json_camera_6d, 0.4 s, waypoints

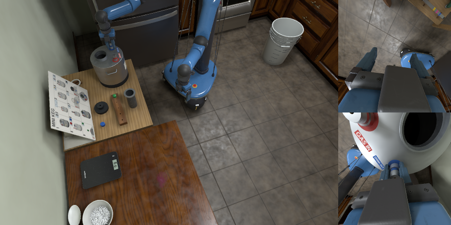R -395 -453 1495, 3 53 85, -100 8 -1, 28. L 91 -122 1436, 3 53 85, -61 -67 43, 94. Base. Camera 1250, -3 -53 -85
{"right": {"position": [-0.395, -0.453, 1.495], "rotation": [0.078, 0.847, -0.526, -0.996, 0.083, -0.014], "gripper": 0.028}, "left": {"position": [0.091, -0.122, 1.436], "rotation": [-0.793, 0.529, -0.302, -0.609, -0.666, 0.431], "gripper": 0.094}, "base": [0.000, 0.000, 0.000]}

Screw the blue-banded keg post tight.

{"right": {"position": [-0.393, -0.455, 1.495], "rotation": [-0.745, 0.580, -0.328, -0.666, -0.625, 0.407], "gripper": 0.000}, "left": {"position": [0.092, -0.123, 1.436], "rotation": [-0.793, 0.529, -0.303, -0.609, -0.666, 0.431], "gripper": 0.094}, "base": [0.000, 0.000, -0.001]}
